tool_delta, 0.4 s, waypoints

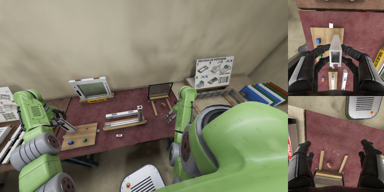R 239 638 361, 0 100 0, -90 0 -43, 126, tips 18 -74 147, 18 74 147, -18 74 147, -18 -74 147. L -579 620 310, 1 100 -1, -18 1 98, 20, tips 19 17 146, 18 -19 146, -18 -18 146, -18 18 146. Base. Camera 800, 0 75 66, 100 0 0

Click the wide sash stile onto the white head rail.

R500500500500500500500 L495499470500500500485t500480491i500529486m500529486r500473487 B500500500
